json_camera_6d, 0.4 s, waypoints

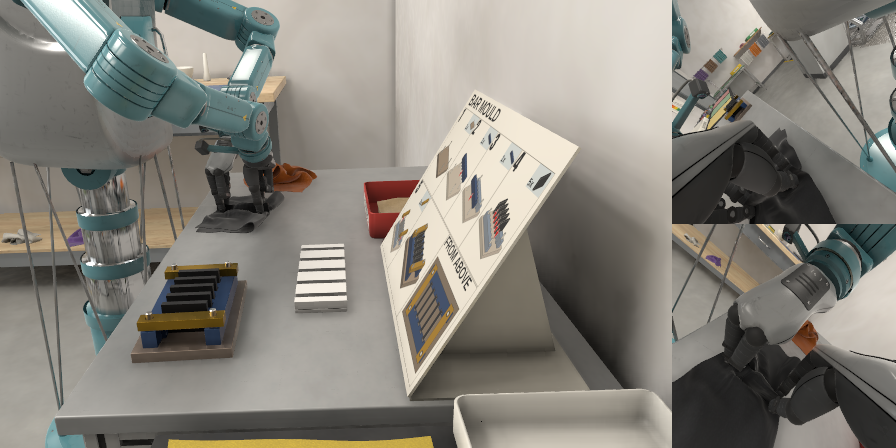R -152 -38 1194, 4 94 34, 17 -34 93, 0, tips 15 36 124, 17 50 125, 7 45 63. L -234 -41 1211, 4 94 34, 17 -34 92, 0, tips 14 -38 125, 17 -53 126, 6 -45 63. Base. Camera 383, -3 -94 -34
{"right": {"position": [-0.152, -0.038, 1.194], "rotation": [-0.986, -0.022, 0.168, 0.165, -0.342, 0.925], "gripper": 0.000, "thumb": [0.015, 0.036, 0.124], "index": [0.017, 0.050, 0.125], "middle": [0.007, 0.045, 0.063]}, "left": {"position": [-0.234, -0.041, 1.211], "rotation": [-0.985, -0.025, 0.173, 0.171, -0.342, 0.924], "gripper": 0.000, "thumb": [0.014, -0.038, 0.125], "index": [0.017, -0.053, 0.126], "middle": [0.006, -0.045, 0.063]}, "base": [0.000, 0.000, 0.000]}

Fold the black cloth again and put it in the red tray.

{"right": {"position": [-0.151, -0.068, 1.183], "rotation": [-0.985, -0.013, 0.170, 0.165, -0.333, 0.928], "gripper": 0.000, "thumb": [0.019, 0.068, 0.109], "index": [0.024, 0.018, 0.107], "middle": [0.007, 0.045, 0.063]}, "left": {"position": [-0.234, -0.072, 1.200], "rotation": [-0.986, -0.022, 0.165, 0.162, -0.342, 0.926], "gripper": 0.000, "thumb": [0.019, -0.072, 0.108], "index": [0.023, -0.019, 0.107], "middle": [0.006, -0.045, 0.062]}, "base": [0.000, 0.000, 0.000]}
